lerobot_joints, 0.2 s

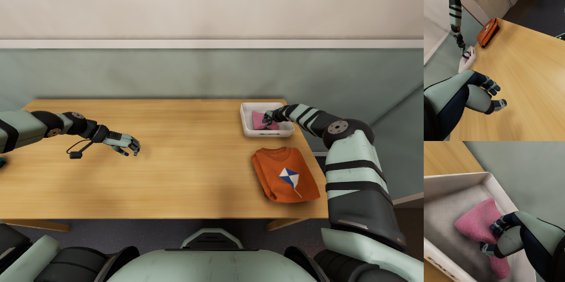R joints 101 25 31 53 16 -10 -39, 708 -312 36, 6 1 -100, 100 1 6, 34, tips 13 16 104, 18 62 105, 3 63 105, -10 62 102. L joints 151 49 0 100 9 -50 -112, 442 330 132, 0 1 -100, -18 98 1, 20, tips 12 -23 104, 18 -56 105, 4 -55 105, -11 -56 102. Torso joints 691. Base. Head 0 52. Camera 130 1 617, 61 0 -79, 0 -100 0
{"right_j1.pos": 101.5, "right_j2.pos": 25.4, "right_j3.pos": 31.1, "right_j4.pos": 52.5, "right_j5.pos": 15.7, "right_j6.pos": -10.4, "right_j7.pos": -39.4, "right_grip.pos": 42, "right_thumb_x.pos": 12.9, "right_thumb_y.pos": 16.0, "right_thumb_z.pos": 104.2, "right_index_x.pos": 17.7, "right_index_y.pos": 62.4, "right_index_z.pos": 105.0, "right_middle_x.pos": 3.4, "right_middle_y.pos": 62.6, "right_middle_z.pos": 105.0, "right_ring_x.pos": -10.1, "right_ring_y.pos": 62.1, "right_ring_z.pos": 101.9, "left_j1.pos": 150.7, "left_j2.pos": 49.2, "left_j3.pos": -0.3, "left_j4.pos": 100.5, "left_j5.pos": 9.1, "left_j6.pos": -49.6, "left_j7.pos": -112.0, "left_grip.pos": 24, "left_thumb_x.pos": 12.4, "left_thumb_y.pos": -23.3, "left_thumb_z.pos": 104.5, "left_index_x.pos": 17.5, "left_index_y.pos": -55.6, "left_index_z.pos": 105.1, "left_middle_x.pos": 3.8, "left_middle_y.pos": -55.2, "left_middle_z.pos": 104.7, "left_ring_x.pos": -10.8, "left_ring_y.pos": -56.2, "left_ring_z.pos": 102.4, "t1.pos": 690.6, "forward.pos": 0.0, "left.pos": 0.0, "turn_left.pos": 0.0, "pan.pos": 0.0, "tilt.pos": 52.0}

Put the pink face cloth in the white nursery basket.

{"right_j1.pos": 101.3, "right_j2.pos": 25.0, "right_j3.pos": 31.1, "right_j4.pos": 51.7, "right_j5.pos": 16.0, "right_j6.pos": -11.2, "right_j7.pos": -39.3, "right_grip.pos": 42, "right_thumb_x.pos": 12.6, "right_thumb_y.pos": 16.3, "right_thumb_z.pos": 104.2, "right_index_x.pos": 17.8, "right_index_y.pos": 61.9, "right_index_z.pos": 105.0, "right_middle_x.pos": 3.4, "right_middle_y.pos": 62.5, "right_middle_z.pos": 105.0, "right_ring_x.pos": -10.0, "right_ring_y.pos": 62.0, "right_ring_z.pos": 101.7, "left_j1.pos": 150.7, "left_j2.pos": 49.2, "left_j3.pos": -0.3, "left_j4.pos": 100.5, "left_j5.pos": 9.1, "left_j6.pos": -49.7, "left_j7.pos": -112.0, "left_grip.pos": 23, "left_thumb_x.pos": 12.4, "left_thumb_y.pos": -23.5, "left_thumb_z.pos": 104.5, "left_index_x.pos": 17.5, "left_index_y.pos": -55.6, "left_index_z.pos": 105.1, "left_middle_x.pos": 3.8, "left_middle_y.pos": -55.0, "left_middle_z.pos": 104.5, "left_ring_x.pos": -10.8, "left_ring_y.pos": -56.4, "left_ring_z.pos": 102.4, "t1.pos": 690.6, "forward.pos": 0.0, "left.pos": 0.0, "turn_left.pos": 0.0, "pan.pos": 0.0, "tilt.pos": 52.0}
